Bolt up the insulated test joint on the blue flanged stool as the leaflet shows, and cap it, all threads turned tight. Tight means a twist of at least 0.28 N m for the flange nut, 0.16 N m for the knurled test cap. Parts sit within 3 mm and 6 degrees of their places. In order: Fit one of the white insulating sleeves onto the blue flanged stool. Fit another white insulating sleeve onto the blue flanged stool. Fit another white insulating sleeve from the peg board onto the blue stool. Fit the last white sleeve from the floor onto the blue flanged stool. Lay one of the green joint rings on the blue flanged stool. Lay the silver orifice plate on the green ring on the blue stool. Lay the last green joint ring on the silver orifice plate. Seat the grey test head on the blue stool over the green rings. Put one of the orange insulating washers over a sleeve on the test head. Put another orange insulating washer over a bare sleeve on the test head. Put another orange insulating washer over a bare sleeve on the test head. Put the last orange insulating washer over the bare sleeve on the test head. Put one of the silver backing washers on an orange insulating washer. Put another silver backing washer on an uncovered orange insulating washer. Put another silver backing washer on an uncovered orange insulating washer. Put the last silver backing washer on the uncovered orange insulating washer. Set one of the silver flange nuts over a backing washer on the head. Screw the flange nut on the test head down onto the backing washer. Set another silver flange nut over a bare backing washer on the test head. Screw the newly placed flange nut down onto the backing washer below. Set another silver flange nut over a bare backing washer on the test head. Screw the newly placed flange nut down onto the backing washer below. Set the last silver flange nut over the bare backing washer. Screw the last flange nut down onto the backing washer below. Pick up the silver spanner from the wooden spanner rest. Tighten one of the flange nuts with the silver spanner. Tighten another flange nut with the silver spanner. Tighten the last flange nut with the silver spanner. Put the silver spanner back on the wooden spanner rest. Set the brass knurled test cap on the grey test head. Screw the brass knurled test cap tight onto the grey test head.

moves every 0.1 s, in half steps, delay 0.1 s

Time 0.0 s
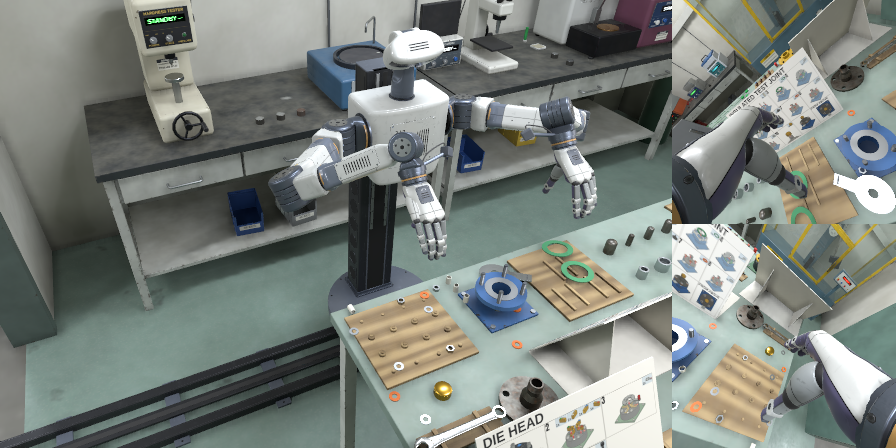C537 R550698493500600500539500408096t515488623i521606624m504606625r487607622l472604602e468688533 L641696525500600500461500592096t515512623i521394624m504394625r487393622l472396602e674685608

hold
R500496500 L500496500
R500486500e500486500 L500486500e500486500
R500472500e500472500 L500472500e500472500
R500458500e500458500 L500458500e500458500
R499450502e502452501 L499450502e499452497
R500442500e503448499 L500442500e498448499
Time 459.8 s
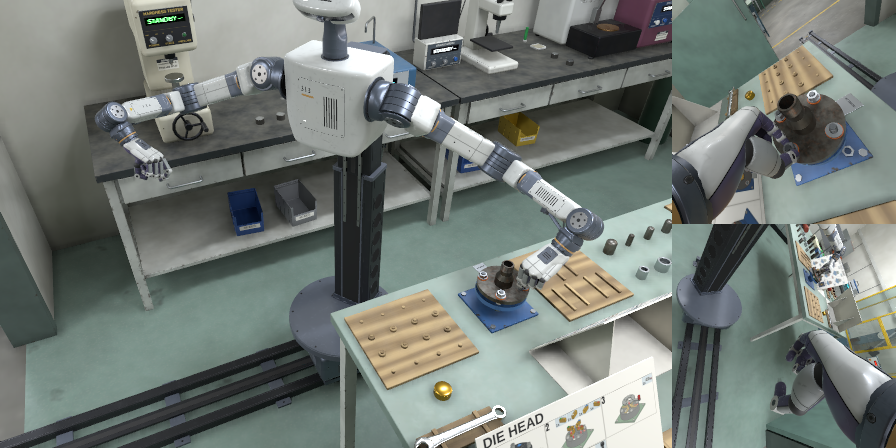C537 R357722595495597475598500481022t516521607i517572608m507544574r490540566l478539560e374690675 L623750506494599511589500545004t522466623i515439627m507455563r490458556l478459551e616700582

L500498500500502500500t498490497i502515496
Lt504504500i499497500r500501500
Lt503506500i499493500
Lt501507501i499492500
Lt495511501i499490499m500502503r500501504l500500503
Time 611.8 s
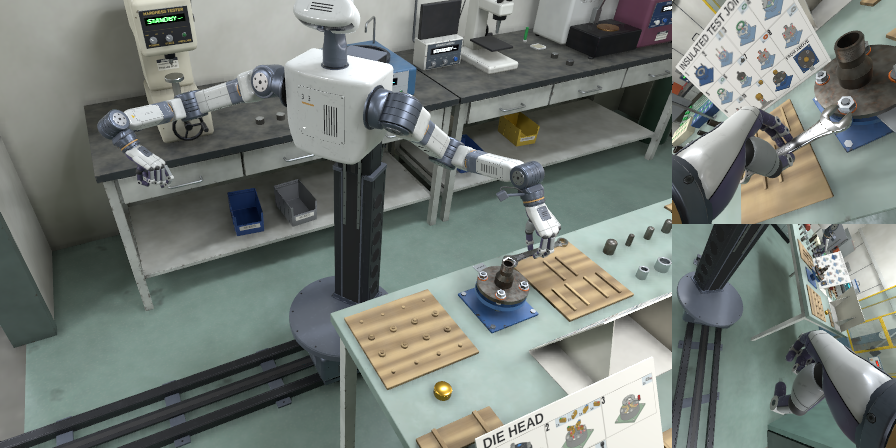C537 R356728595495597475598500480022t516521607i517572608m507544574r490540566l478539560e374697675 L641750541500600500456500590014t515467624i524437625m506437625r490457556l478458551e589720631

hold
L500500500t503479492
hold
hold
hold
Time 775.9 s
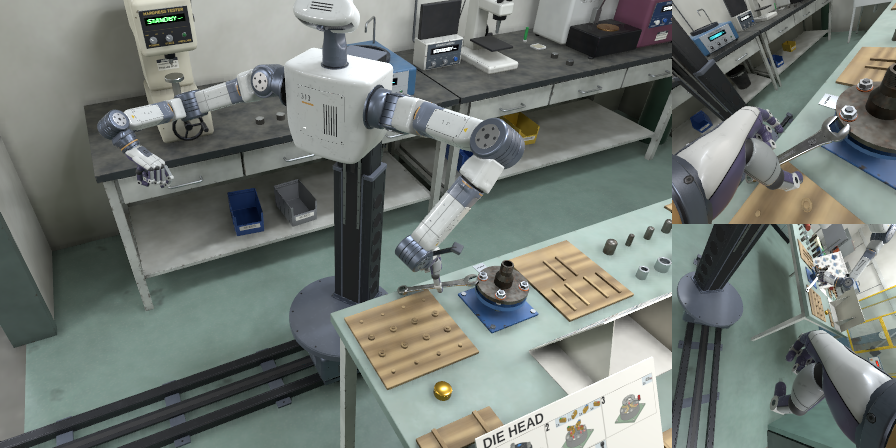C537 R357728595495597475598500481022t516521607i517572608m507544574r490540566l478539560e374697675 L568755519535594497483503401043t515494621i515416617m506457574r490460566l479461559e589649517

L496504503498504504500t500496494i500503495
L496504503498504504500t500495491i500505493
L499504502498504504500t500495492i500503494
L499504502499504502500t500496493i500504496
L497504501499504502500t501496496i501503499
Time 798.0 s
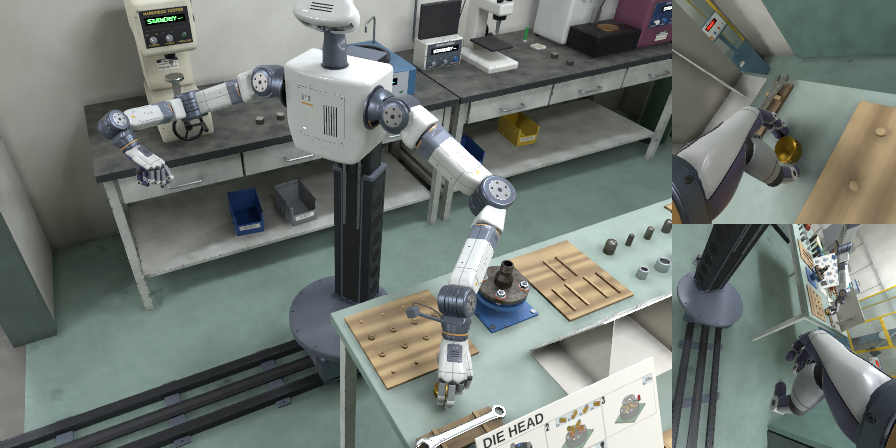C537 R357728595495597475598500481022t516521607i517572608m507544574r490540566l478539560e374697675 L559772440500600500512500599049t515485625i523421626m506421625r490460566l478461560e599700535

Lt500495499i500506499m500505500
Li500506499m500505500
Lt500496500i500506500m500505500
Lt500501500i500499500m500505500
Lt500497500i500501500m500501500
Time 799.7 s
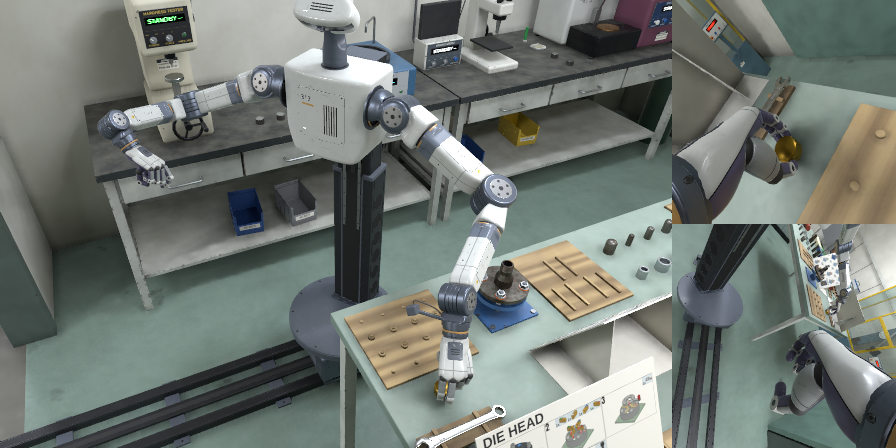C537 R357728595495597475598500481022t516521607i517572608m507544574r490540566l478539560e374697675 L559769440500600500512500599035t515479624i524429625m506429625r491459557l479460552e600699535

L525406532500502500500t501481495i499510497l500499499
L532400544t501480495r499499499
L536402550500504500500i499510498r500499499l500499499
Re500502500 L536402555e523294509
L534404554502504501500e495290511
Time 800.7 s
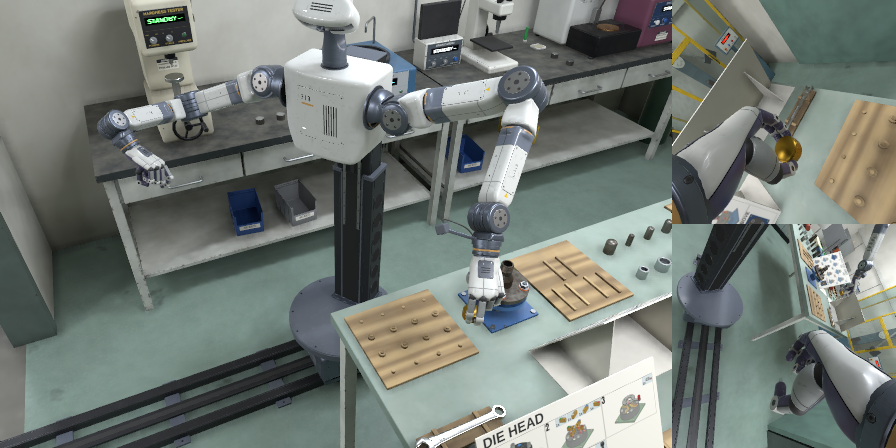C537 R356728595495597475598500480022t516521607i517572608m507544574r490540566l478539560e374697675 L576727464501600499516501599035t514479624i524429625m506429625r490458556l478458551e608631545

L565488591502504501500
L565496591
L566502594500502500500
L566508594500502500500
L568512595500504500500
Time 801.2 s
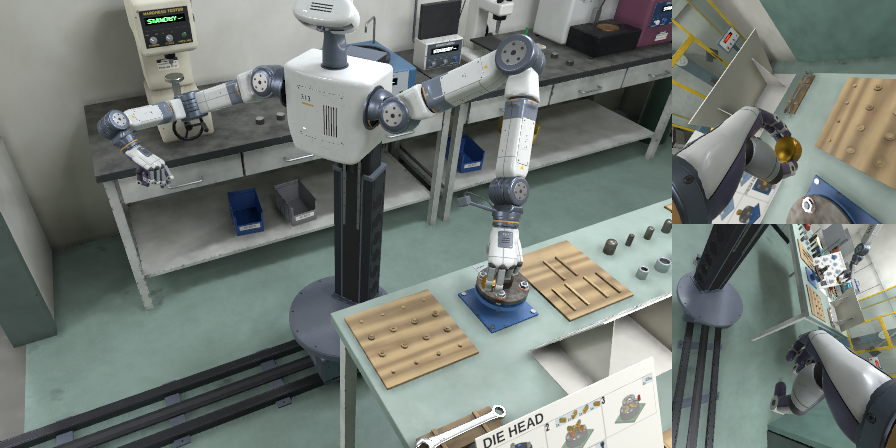C537 R356728595495597475598500480022t516521607i517572608m507544574r490540566l478539560e374697675 L593725488500600499518501598035t514479624i524429625m506429625r490458556l478458551e609616565

L566518594
L563520590
L556520582502502501500t503480495r500499500
L547516565
L532512544
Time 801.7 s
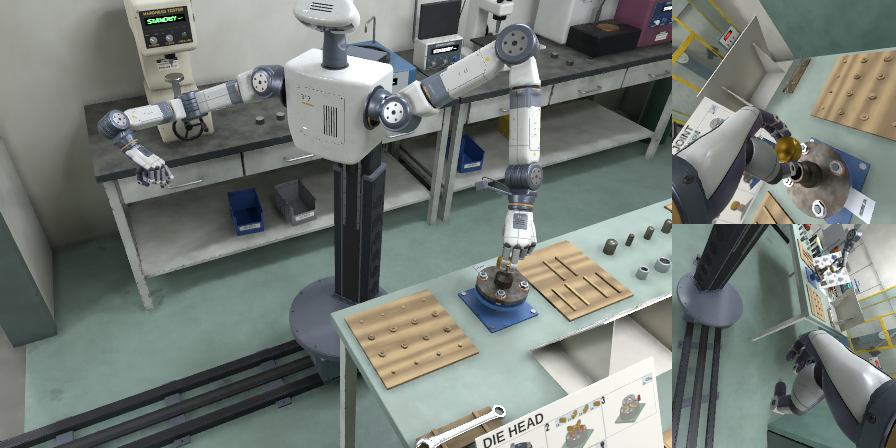C537 R357728595495597475598500480022t516521607i517572608m507544574r490540566l478539560e374697675 L608729508500600499520501598035t515479624i524429625m506429625r490457556l478458551e610614576

L517506524501502498500
L506502510
hold
hold
hold
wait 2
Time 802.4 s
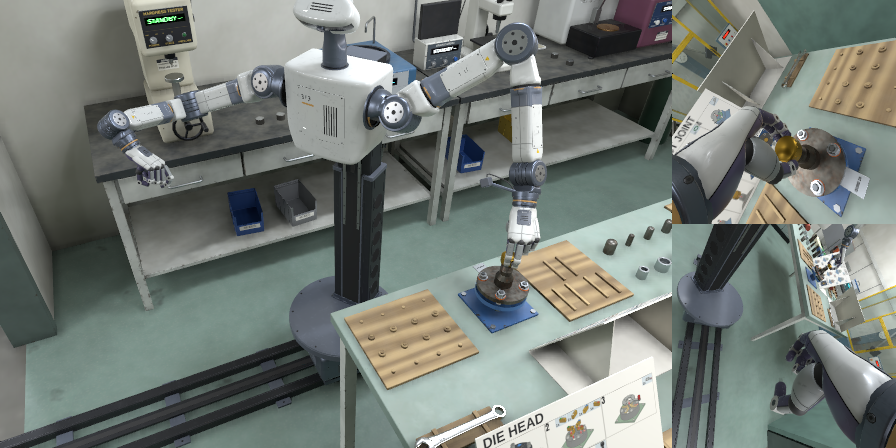C537 R357728595495597475598500481022t516521607i517572608m507544574r490540566l478539560e374697675 L610730511500600499521501598035t515479624i524429625m506429625r490457556l478458551e610614578

hold
L501502503501500503500
L501506503
L501510503
L500512500
L502514501
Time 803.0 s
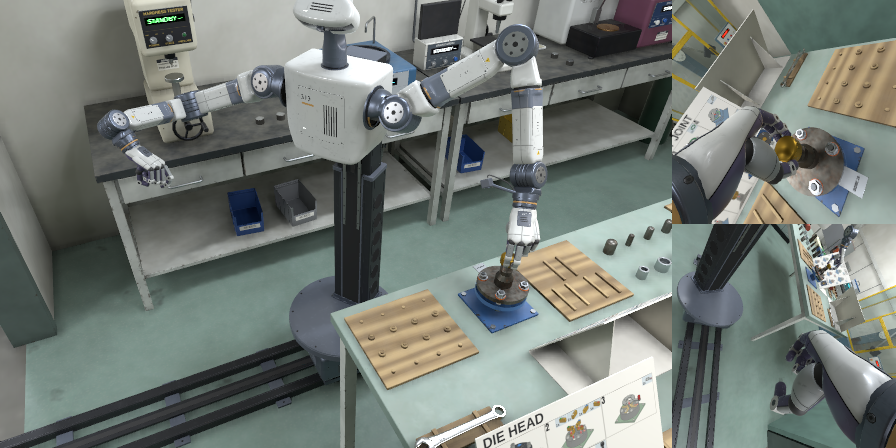C537 R356728595495597475598500481022t516521607i517572608m507544574r490540566l478539560e374697675 L611732512499600500521501598035t516479624i524429625m506429625r490457556l478458551e610614577

L500516500
L500512500
hold
hold
hold
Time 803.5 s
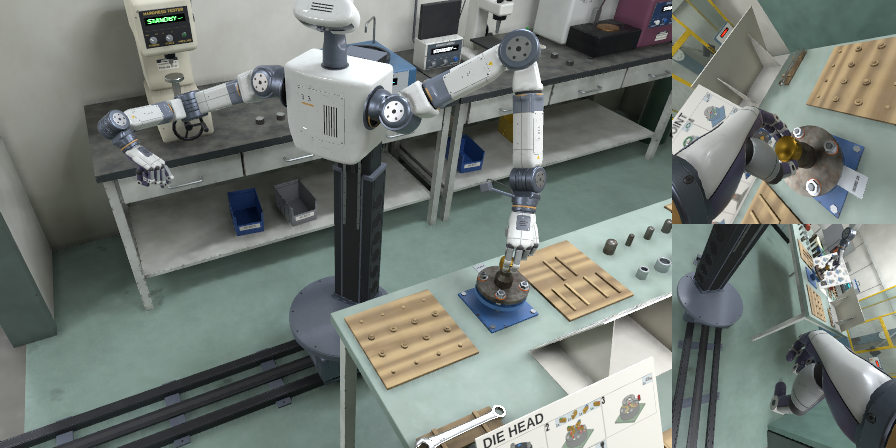C537 R357728595495597475598500480022t516521607i517572608m507544574r490540566l478539560e374697675 L611735512499600500521501598035t516478624i524429626m506429625r490457556l478458551e613617577

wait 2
L501496498500538500500e479484443
L501496498500576500500t501481495i498511497
L500498500503602499500
L497498501503604499500t498480495
L499498502500604500500
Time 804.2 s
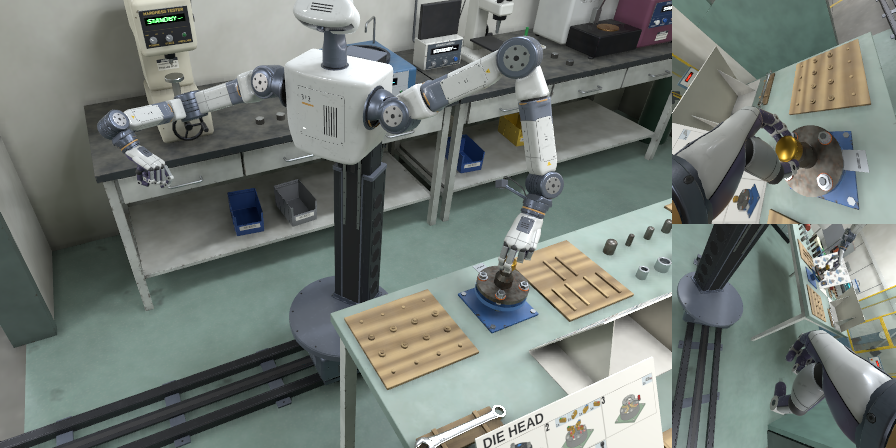C537 R356728595495597476598500481022t516521607i517572608m507544574r490540566l478539560e374697675 L611735511500600500571500570035t517479624i524429625m506429625r490457556l478458551e608617560

L501498503499604502500
L501498503502604501500
L501498503503598499500
L502498501500564500500
L502498501500528500500
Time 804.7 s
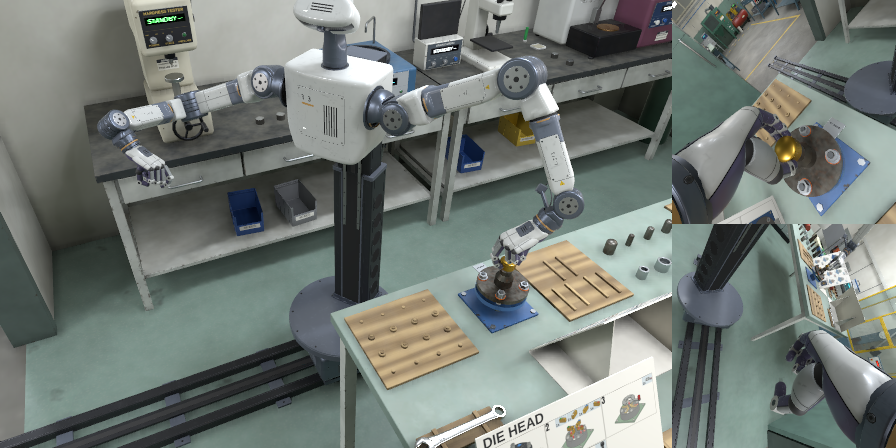C537 R356728595495597476598500480022t516521607i517572608m507544574r490540566l478539560e374697675 L610735512500600501600500499035t515478624i524429625m506429625r490457556l478458551e608624550

hold
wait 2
Lt501490498i499506499m500505499
Lt501500500i500501500m500501500
Lt500502500i500498500m500498500
Lt500504500i500496500m500496500
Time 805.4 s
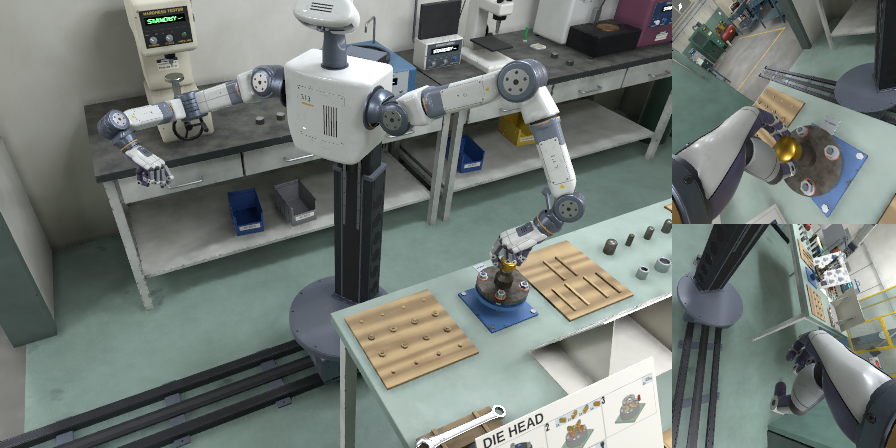C537 R356728595495597475598500481022t516521607i517572608m507544574r490540566l478539560e374697675 L611735512500600501600500497037t514480624i524427626m506427626r490457556l478458551e608625549

Lt500506500i500494500m500494500r500501502l500501501
Lt500504500r500500504l501503503
Li500498500r500501505l500501504
Lr500501503l500501503
L497502501500478500500t501500500m501501500r500503504l501501505
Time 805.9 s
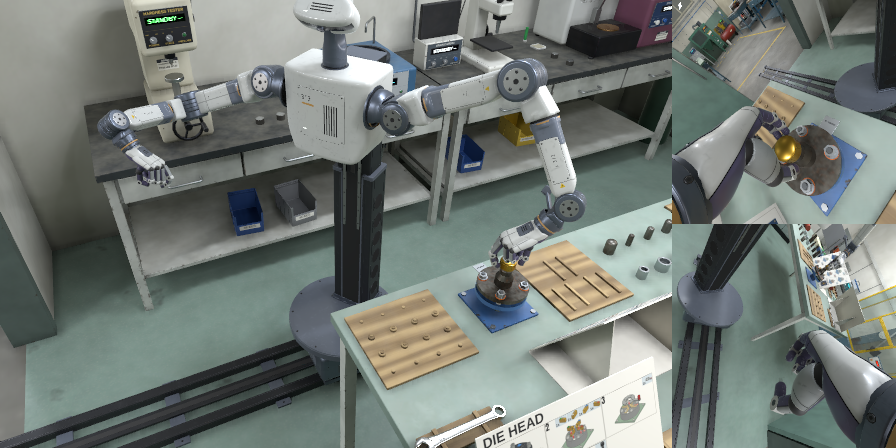C537 R357728595495597475598500481022t516521607i517572608m507544574r490540566l478539560e374697675 L611734512500600501600500497048t514485624i524421626m506421626r490458560l478460554e608625549

L497504501500438500500
L499504502500406500500r500501503l501500504
L499500502500392500500r500500502
L499498502498388499500r500500502l500500501
L500498500498390499500
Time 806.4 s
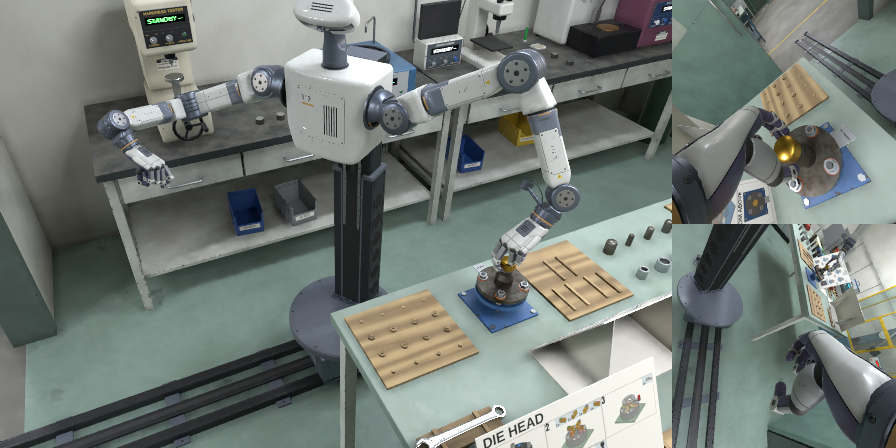C537 R357728595495597475598500480022t516521607i517572608m507544574r490540566l478539560e374697675 L610735512499600501583500556048t515485624i524422626m507422626r490460565l479461559e608618559

L502500501500402500500
L500500500500428500500
L500500500500446500500
L500500500498456499500e522512564
L500500500498456499500
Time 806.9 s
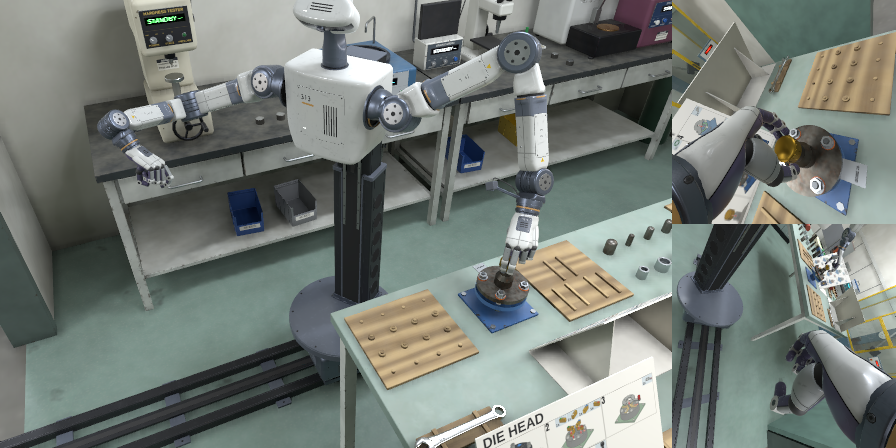C537 R356728595495597475598500480022t516521607i517572608m507544574r490540566l478539560e374697675 L611735512499600500533500595048t515485624i524422626m507422626r490460566l479461560e611616572

L500498500500458500500
L499498502502462501500e546586622
L501500503501466498500e537592604
L500502500501466498500
L499500497501464498500e515562547
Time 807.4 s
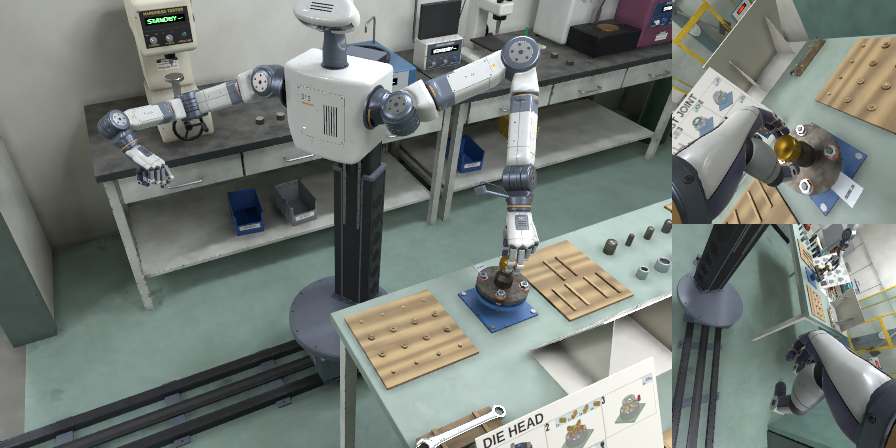C537 R357728595495597475598500480022t516521607i517572608m507544574r490540566l478539560e374697675 L610735512499600500496500600048t515485624i524422626m507422626r490460566l479461560e622635599

L499500497500464500500
L498498499500454500500e510558525
L500500500500426500500
L502500501501402498500
L501500498501392498500
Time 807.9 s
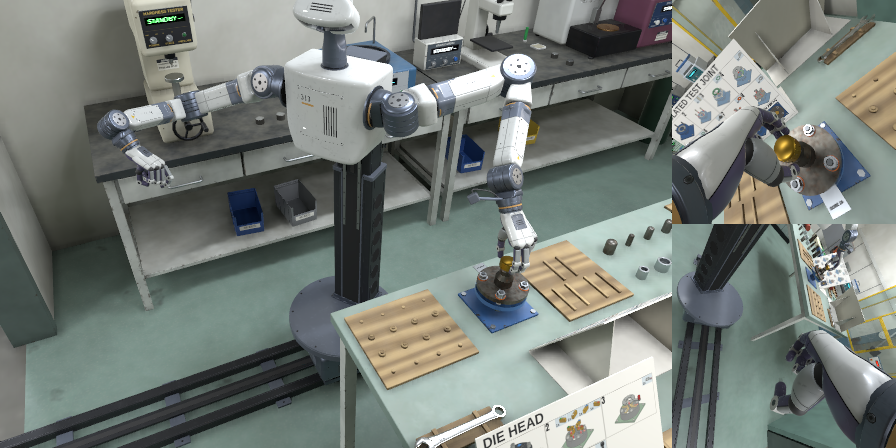C537 R356728595495597475598500481022t516521607i517572608m507544574r490540566l478539560e374697675 L610735512499600500452499588048t515485624i524422626m507422626r490460566l479461560e625652604

L500498496501408498500t500495500i500505500m500506500
L499500497501448498500
Li500505500m500506500
Lt500496500i500506500m500506500
Lt500501500i500506500m500501499
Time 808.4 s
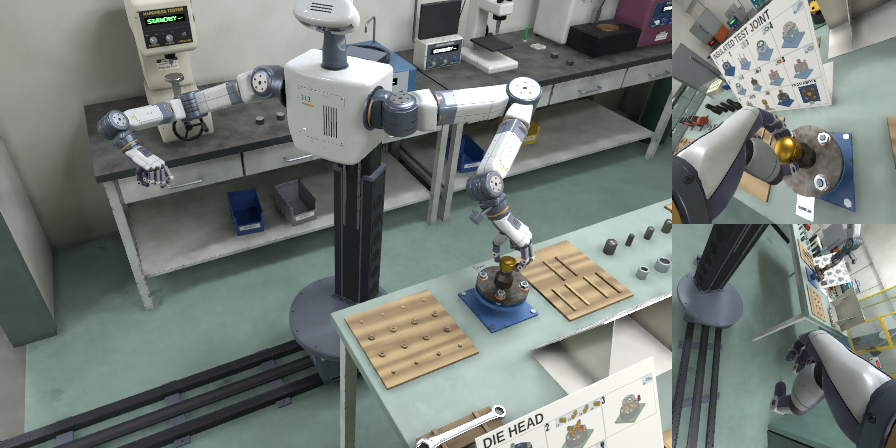C537 R356728595495597476598500481022t516521607i517572608m507544574r490540566l478539560e374697675 L610735512500600499415500553039t515481624i524427626m507427626r490460566l479461560e627658595

Lt500495499i500504499m499505498
Lt501476494i498511497m499513495r500499498l500500498
Lt503460486i498519494m499520493r500500497
L499500502500518500500t505456482i497522493m499522491r500500497l501500497
L500500500500556500500t505456481i497524492m499523490r500500497
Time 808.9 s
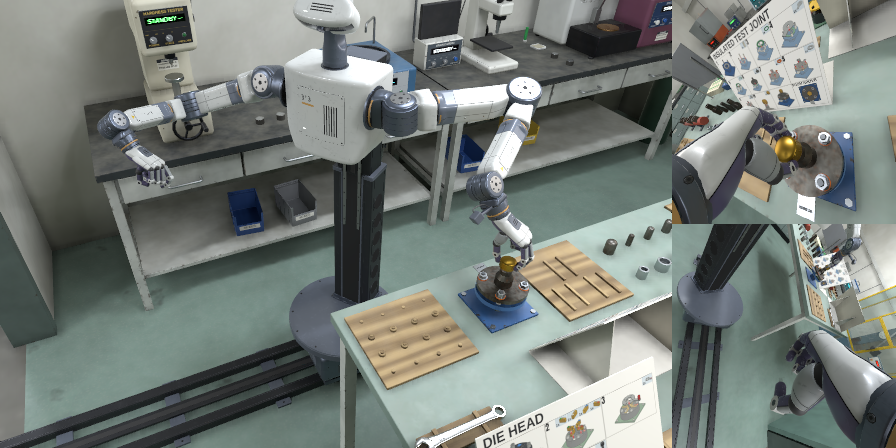C537 R356728595495597475598500481022t516521607i517572608m507544574r490540566l478539560e374697675 L611735512500600500416500554034t515478624i524429625m506430625r490460563l479461558e627657596

L500500500500592500500r500500497l501499497e485456564
L499500502500608500500r500500497
L499500502500600500500r500500497l500500498
L499500502500574500500t504457481r500499497l500500498
L497500501499552502500e487436476
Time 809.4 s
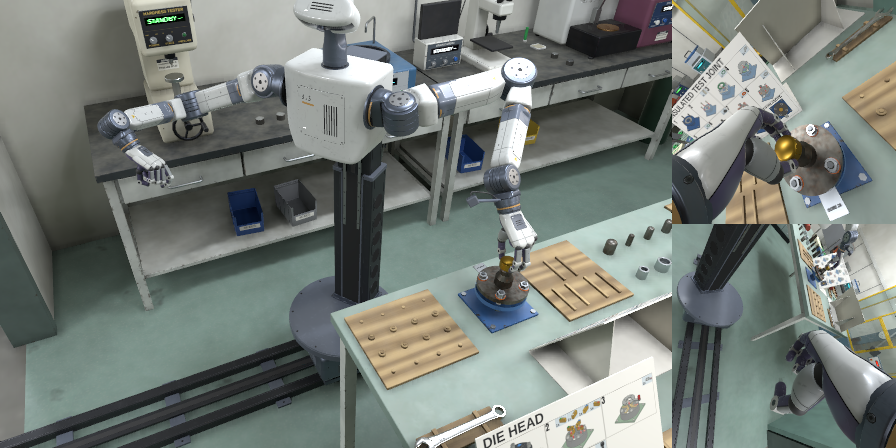C537 R357728595495597475598500480022t516521607i517572608m507544574r490540566l478539560e374697675 L611735512500600501474499596033t516477624i524429625m505430625r491460559l479460554e623641603

L499500502499542502500
L499500502499540502500t504457481r499499499l500499498
L499500502498538499500
L500500500498538499500
L500500500500540500500r500499499l500499499e452426382
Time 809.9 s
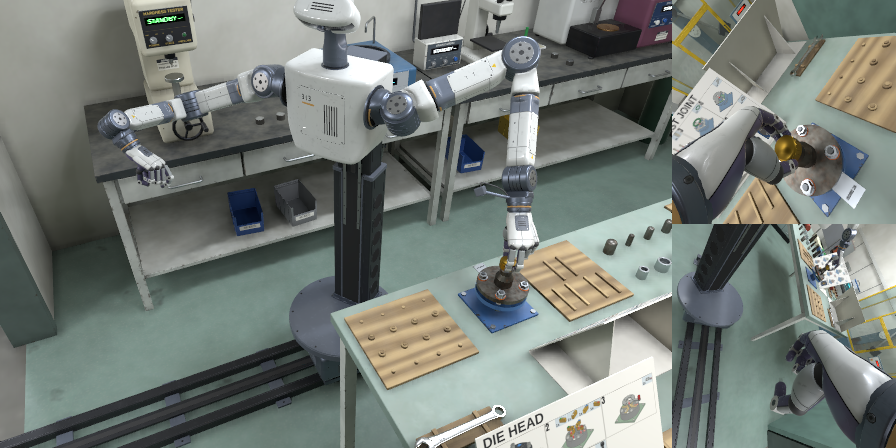C537 R357728595495597476598500481022t516521607i517572608m507544574r490540566l478539560e374697675 L611735512500600500509500600033t515478624i524429625m505430625r490459557l479459551e617623586

L500500500500542500500
L499500502500542500500
L499500502499540502500
L500500500500554500500
L500500500500580500500
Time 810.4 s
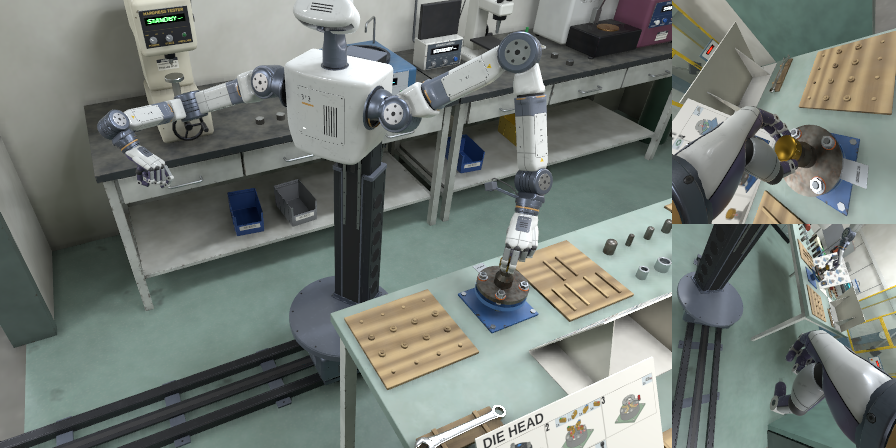C537 R357728595495597475598500481022t516521607i517572608m507544574r490540566l478539560e374697675 L611735512500600500542501591033t515478624i524429625m505430625r490458556l478458551e609616567

L499500502500602500500
L499500502502608501500
L499500502502610501500
L499500502500610500500
L499500502499586502500
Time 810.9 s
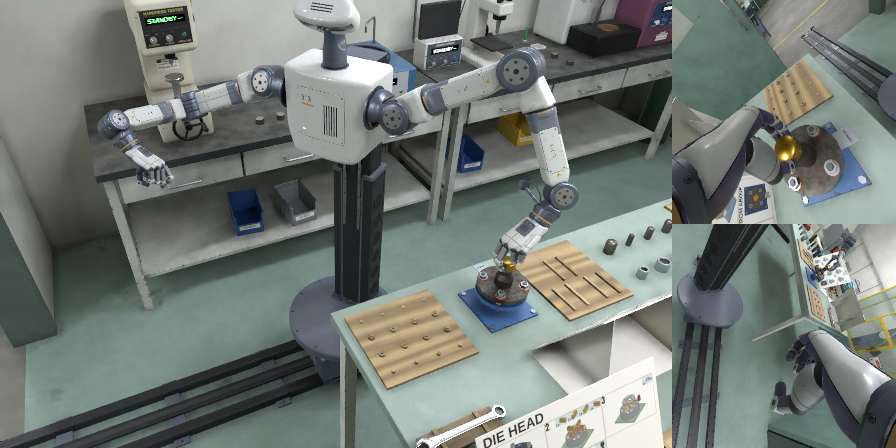C537 R357728595495597476598500481022t516521607i517572608m507544574r490540566l478539560e374697675 L611735512500600500596500527033t515478624i524429625m505430625r490458556l478458551e607623552

L499500502500548500500
hold
hold
hold
L501500503t502476493i498513497m500512496
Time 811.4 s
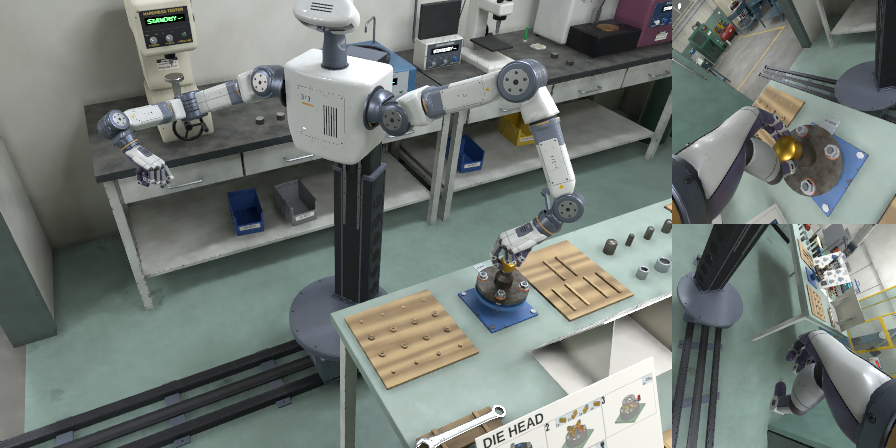C537 R357728595495597475598500481022t516521607i517572608m507544574r490540566l478539560e374697675 L610735512500600500600500497033t515478624i524429625m505429625r490458556l478458551e607625549

Lt501500500i500501500m500501500
Lt500502500i500498500m500498500
Lt500504500i500496500m500496500
Lt500508500i500491500m500492500r500501502l500501501
L500500500t501507500m501492500r500503503l501502505
Lt501503500i500498500m501497500r500501506l500501504
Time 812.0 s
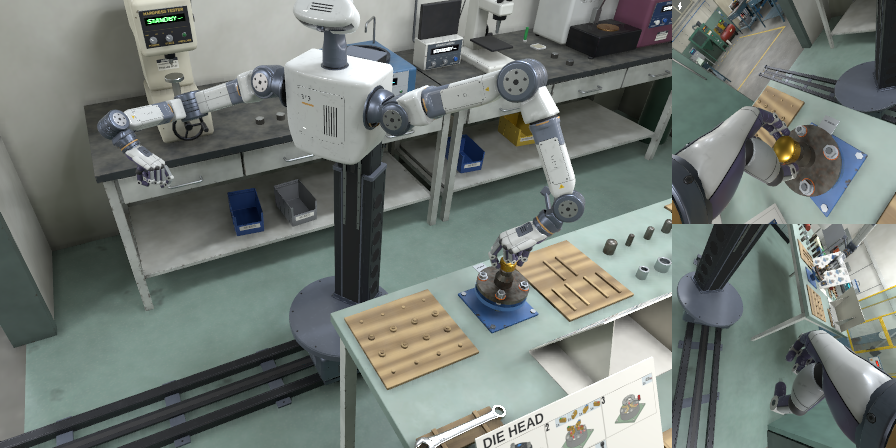C537 R357728595495597475598500481022t516521607i517572608m507544574r490540566l478539560e374697675 L611735512500600500600500497048t515485624i524422626m505422626r490459557l478459551e607625549

Lt500499500r500500504l501502504
L498500499500478500500r500501503l500501504
L500500500500438500500r500500502l501501504
L500498500500406500500t500499500r500500502
L502498501500392500500r500500502
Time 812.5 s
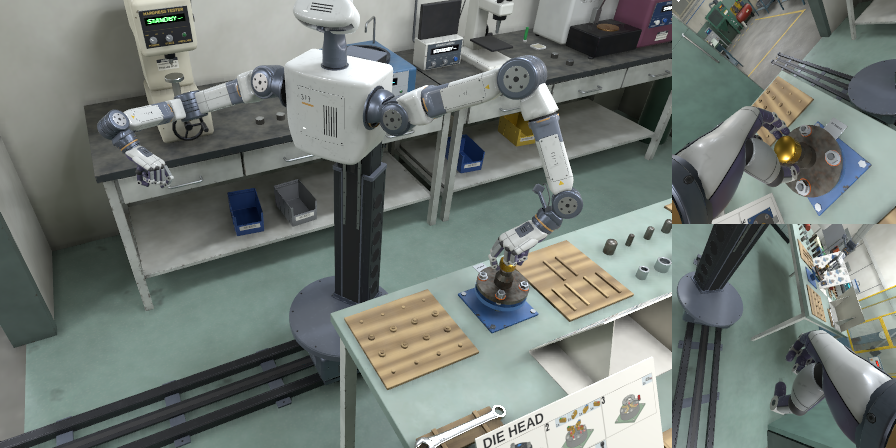C537 R357728595495597475598500481022t516521607i517572608m507544574r490540566l478539560e374697675 L610735512500600500595500531049t515485624i524422626m506421626r490460564l479461559e608622553

L499498502500390500500r500500502
L500500500500388500500
L500500500500402500500
L501500503500426500500
L501500503498446499500r500500501
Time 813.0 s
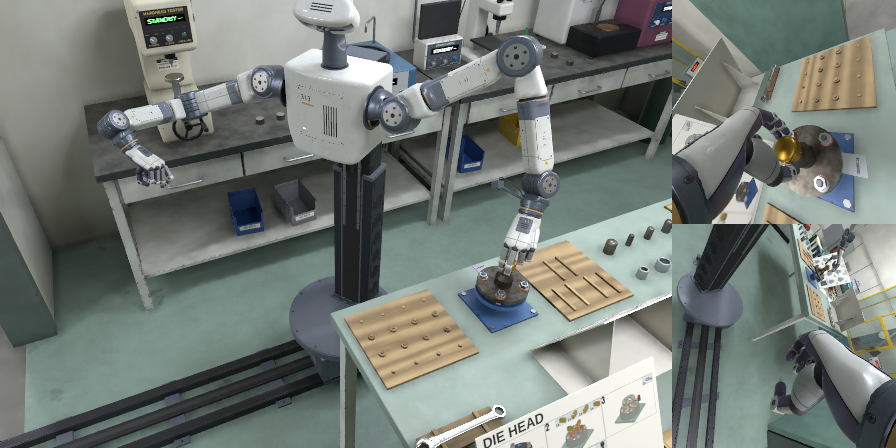C537 R356728595495597475598500480022t516521607i517572608m507544574r490540566l478539560e374697675 L610735512499600501541500591049t515485624i524422626m506421626r490460565l479461559e610616568

L500500500498454499500
L501500498498456499500
L500498500500460500500
L499498502502462501500
L499500502502464501500e536592601
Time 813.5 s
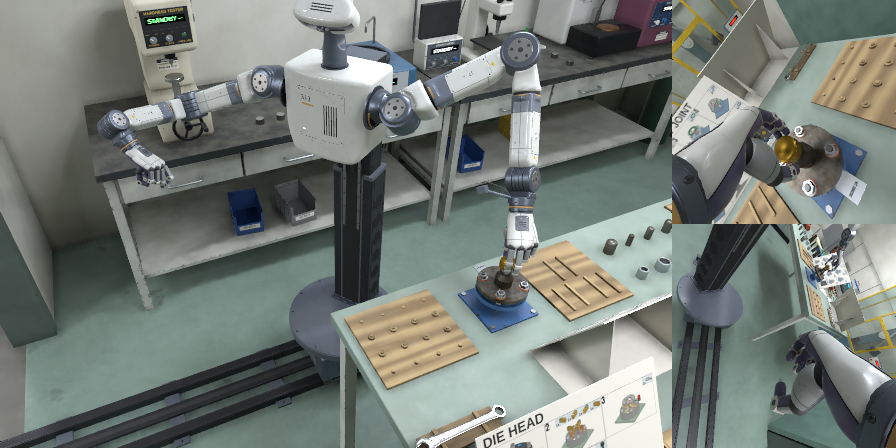C537 R356728595495597475598500480022t516521607i517572608m507544574r490540566l478539560e374697675 L610735512499600500505500600048t515485624i524422626m506421626r490460566l479461559e619627591

L500500500500464500500e525584577
L501500498499464497500e515564547
L501498498499462497500
L499500497501446498500
L500500500502420501500
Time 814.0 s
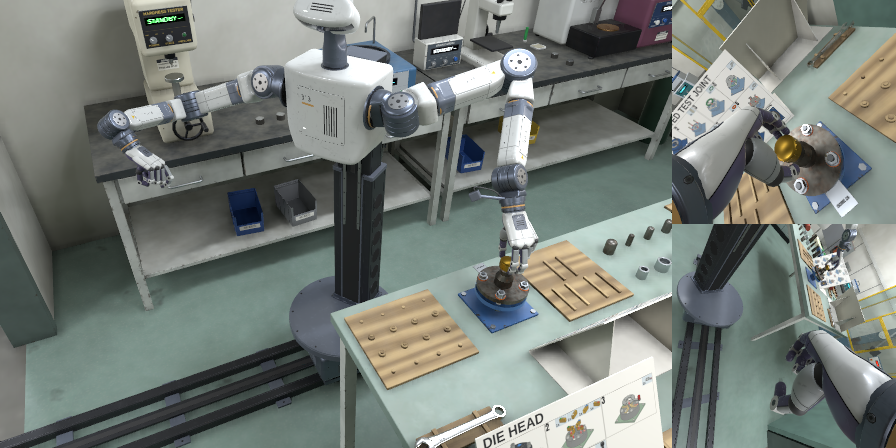C537 R356728595495597475598500481022t516521607i517572608m507544574r490540566l478539560e374697675 L610735512500600500471500596048t515485624i524422626m506421626r490460566l479461559e623645604

L500500500502400501500
L501500498501392498500t500499500i500502500m500502500
L499500497501416498500t500495500i500506500m500505500
L499500497501456498500m500506500
Lt500496500i500506500m500506500
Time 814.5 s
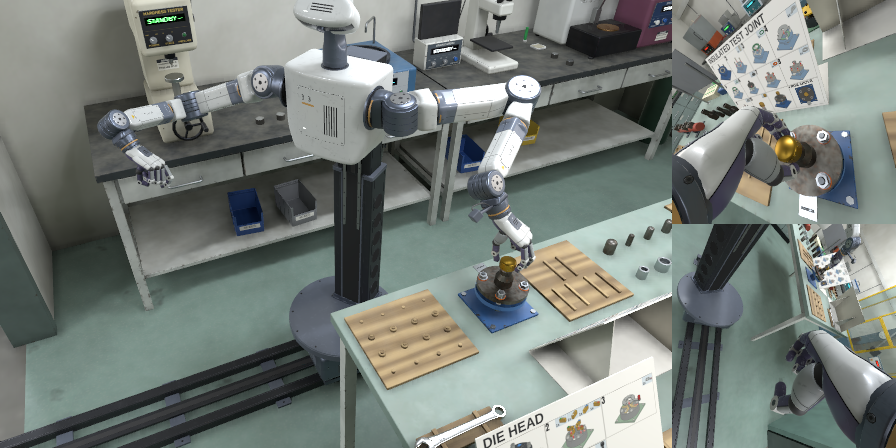C537 R357728595495597476598500481022t516521607i517572608m507544574r490540566l478539560e374697675 L610735512499600499417500555042t515482624i524426626m506424626r490460566l479461559e627657597

Lt500496500i500506500m500506500
Lt500501500i500501500m500503500
Lt501483497i499510498m500509497r500499498l500499499
Lt503466489i497518495m499516493r500500497l500500498
Lt505455481i497523492m499521490r500500497l501500497
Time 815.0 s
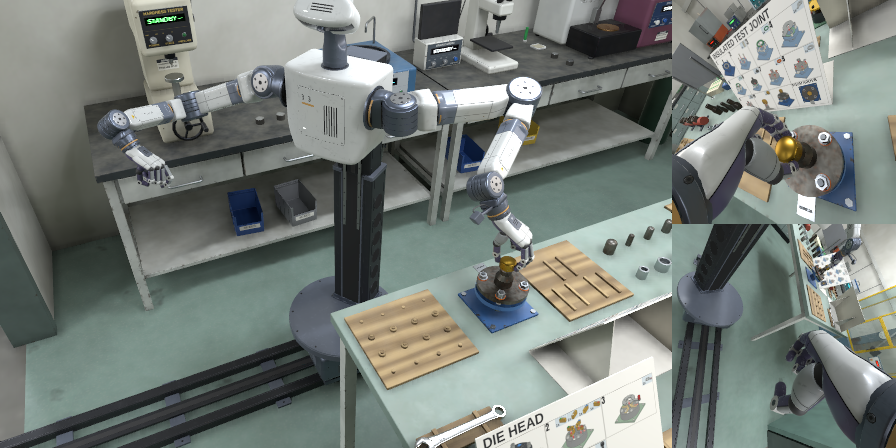C537 R357728595495597475598500481022t516521607i517572608m507544574r490540566l478539560e374697675 L611735512500600500416500554034t515479624i524429626m506429625r490460564l479461558e627658595

L499500502500526500500i497523492r500500497l501500497
L500500500500564500500t505456481i497526491m500523491r500500497
L499500502500596500500r500500497l500500498
L499500502500610500500r500500497l500500498e480430546
L497500501498596499500
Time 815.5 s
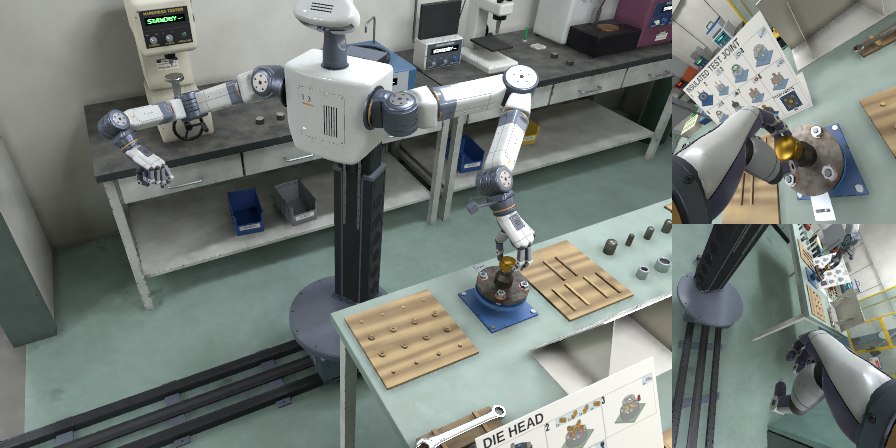C537 R357728595495597475598500481022t516521607i517572608m507544574r490540566l478539560e374697675 L611735512500600501455499589033t515478624i526429626m507429625r491460560l479461554e624649604

L497500501497570501500m498523490r500499497l500499498
L497500501499550502500e486432469
L499500502499542502500
L499500502500542500500r499499499l500499499
L500500500500540500500
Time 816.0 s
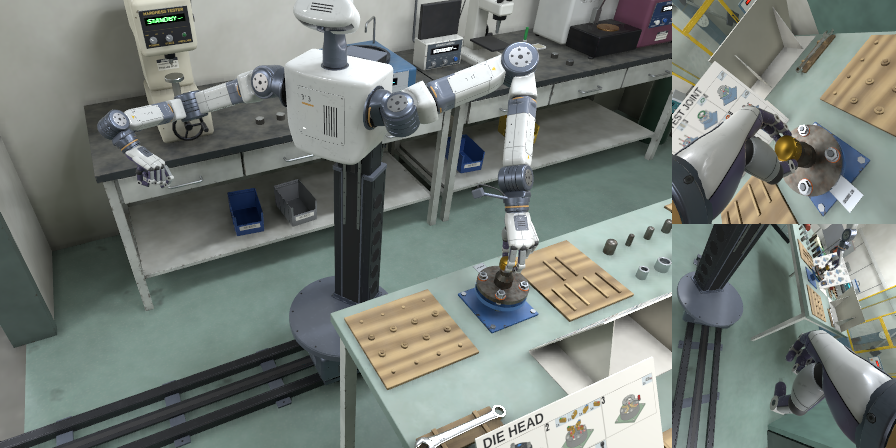C537 R357728595495597475598500480022t516521607i517572608m507544574r490540566l478539560e374697675 L611735512500600500501500600033t515477624i525429626m505430625r490459557l479460552e620630595

L500500500500540500500e453410376
L500500500500542500500r500499499l500499499
L499500502500544500500e469468421
L499500502499542502500
L499500502499546502500
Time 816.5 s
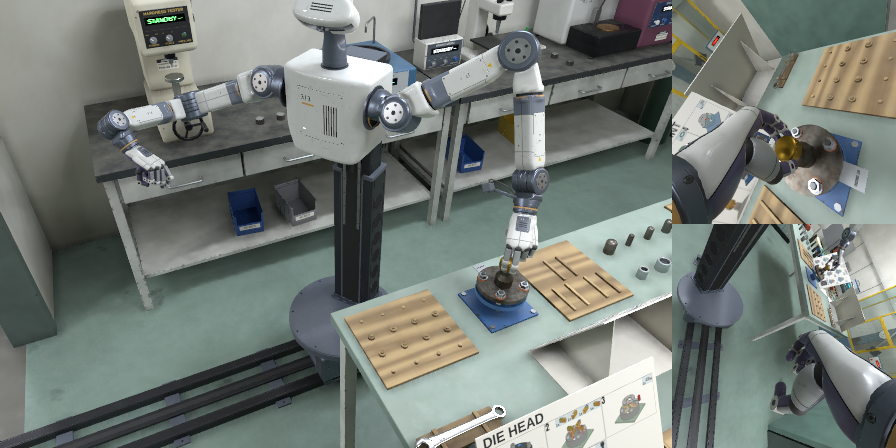C537 R357728595495597476598500481022t516521607i517572608m507544574r490540566l478539560e374697675 L611735512500600500536500593033t515478624i525429626m505430625r490458556l478458551e611616572

L500500500500568500500
L499500502500592500500
L499500502500606500500
L499500502500610500500
L499500502500610500500
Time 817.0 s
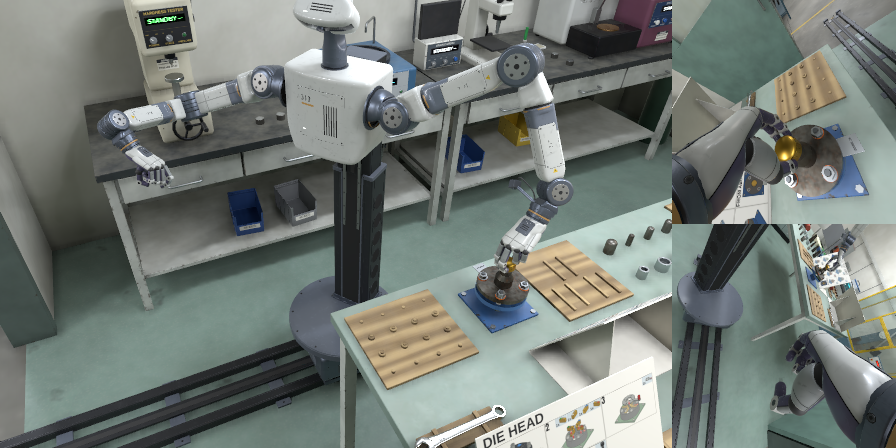C537 R357728595495597476598500481022t516521607i517572608m507544574r490540566l478539560e374697675 L611735512500600500590500544033t515478624i525429626m504430625r490458556l478458551e608620556

L499500502500602500500
L499500502502568501500
hold
hold
hold
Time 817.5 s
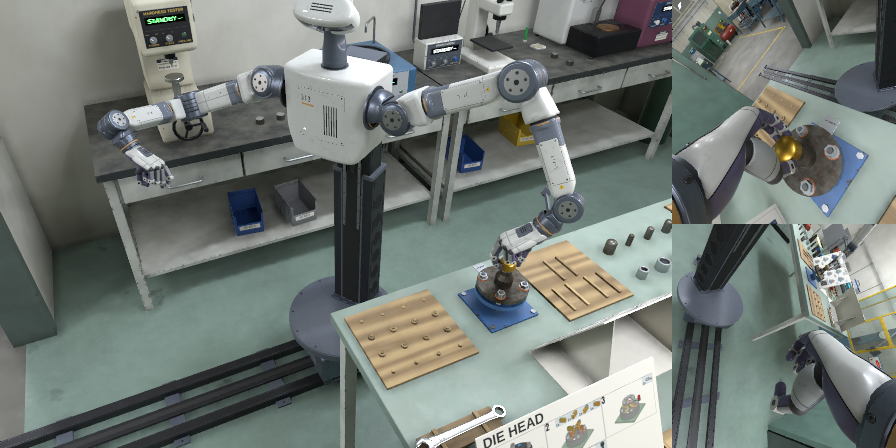C537 R356728595495597476598500481022t516521607i517572608m507544574r490540566l478539560e374697675 L610735512500600500600500497033t515478624i525430626m504430625r490458556l478458551e608625550

L501500503t502476493i498514496m501512496
Lt501500500i500501500m500501500
Lt500502500i500498500m500498500
Lt501503500i500496500m499496500
Lt501508500i500491500m500491500r500501502l500501501
